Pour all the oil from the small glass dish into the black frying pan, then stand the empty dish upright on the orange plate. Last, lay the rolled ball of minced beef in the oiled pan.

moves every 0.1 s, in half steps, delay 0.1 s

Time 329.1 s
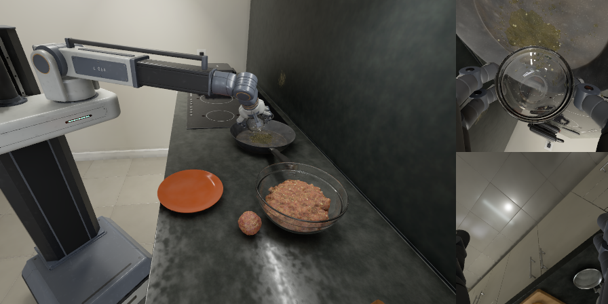C532 R391543278499600500559501581126t500425646i512574647m488574647e378491297 L526585454524577558408537489065t500544645i512460647m488464647e486537424

L438476419451496499500
L438478417451496499500
L438482417451496499500
L438488419451498499500
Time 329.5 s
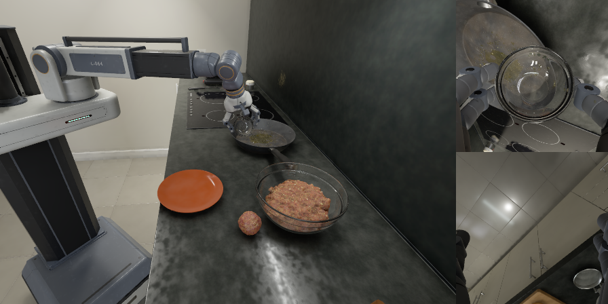C532 R391543278499600500559501581126t500425646i512574647m488574647e378491297 L512582435524593528409532474065t500544645i512460647m488464647e473527424

L438492419451500499500
L438496419451502501500
L438502419449502501500
L438508419449502499500
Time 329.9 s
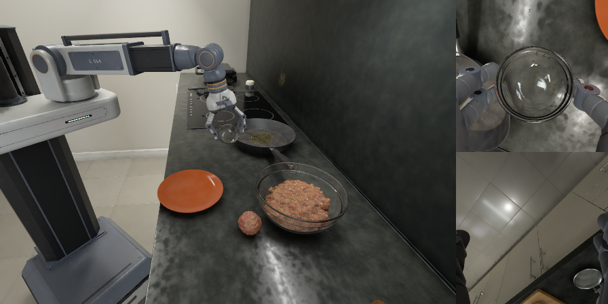C532 R391543278499600500559501581126t500425646i512574647m488574647e378491297 L499581416525597493409521465065t500544645i512460647m488464647e460525427

L440516419451504499500
L440522421451508499500
L440528421451508499500
L441532424453508499500
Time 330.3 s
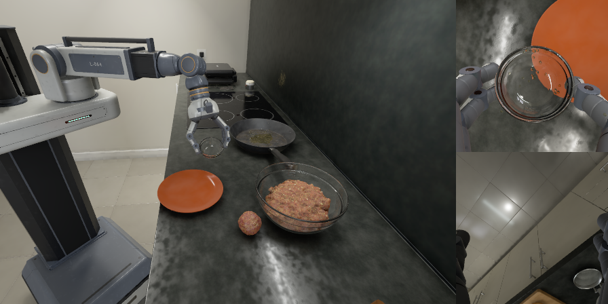C532 R391543278499600500559501581126t500425646i512574647m488574647e378491297 L486586398524588458407509464065t500544645i512460647m488464646e447533430

L446536429458508498500
L455540438462508497500
L467548457472506499500
L478552476484504499500
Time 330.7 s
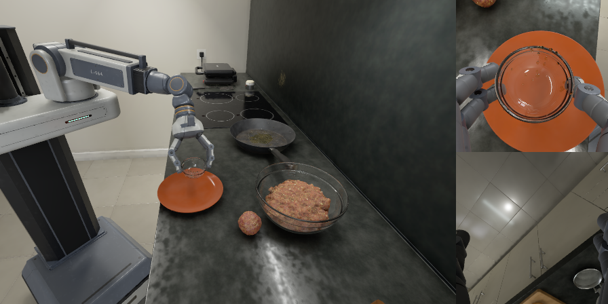C532 R391543278499600500559501581126t500425646i512574647m488574647e378491297 L476595384522573435405501468065t500544645i512460647m488464646e439547430

L488550490492502499500
L494542497
L498528502
L500516502
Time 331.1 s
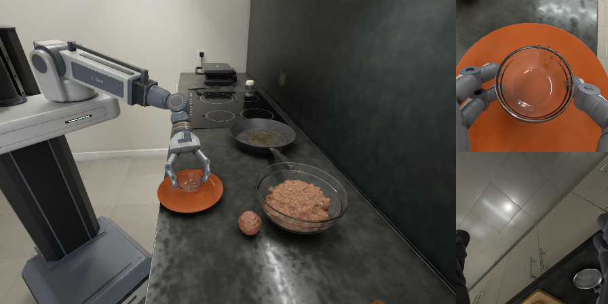C532 R391543278499600500559501581126t500425646i512574647m488574647e378491297 L475604382522570433405500469065t500544645i512460647m488464646e438555430

hold
hold
hold
hold
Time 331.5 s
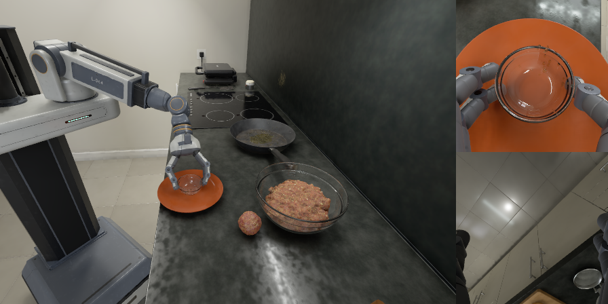C532 R391543278499600500559501581126t500425646i512574647m488574647e378491297 L475605382522570433405500469065t500544645i512460647m488464646e438556430

hold
hold
hold
hold
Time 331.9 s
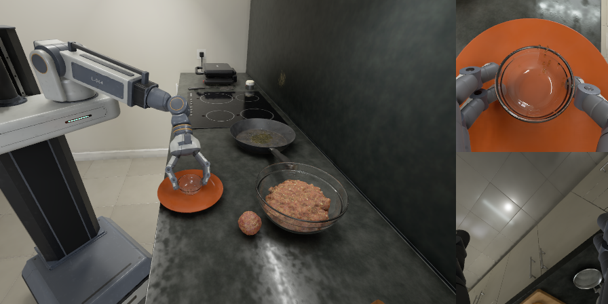C532 R391543278499600500559501581126t500425646i512574647m488574647e378491297 L475605382522571433405500469065t500544645i512460647m488464646e438556430

hold
hold
hold
hold
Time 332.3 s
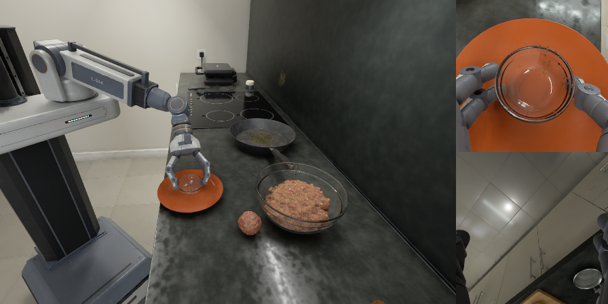C532 R391543278499600500559501581126t500425646i512574647m488574647e378491297 L475605382522571433405500469065t500544645i512460647m488464646e438556430

hold
hold
hold
hold
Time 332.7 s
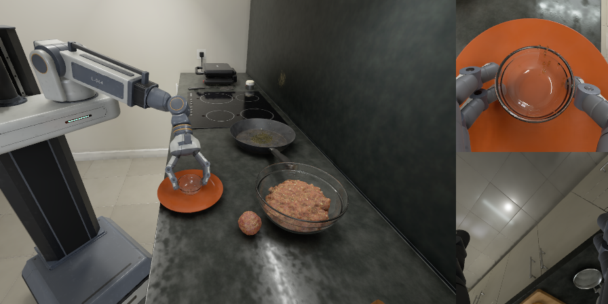C532 R391543278499600500559501581126t500425646i512574647m488574647e378491297 L475605382522571433405500469065t500544645i512460647m488464646e438556430

hold
hold
hold
hold
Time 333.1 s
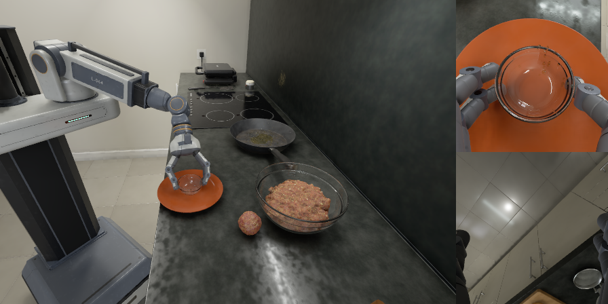C532 R391543278499600500559501581126t500425646i512574647m488574647e378491297 L475605382522571433405500469065t500544645i512460647m488464646e438556430

hold
hold
hold
hold
